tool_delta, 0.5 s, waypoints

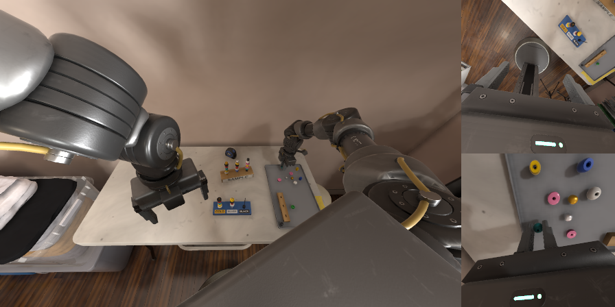R 315 743 581, 0 100 0, 18 0 -98, 18. L -117 350 160, 0 100 0, 88 0 47, 110. Base. Camera 780, 0 73 68, 100 0 0

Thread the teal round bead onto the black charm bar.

R426551439500500500482 L499500499 B500500500
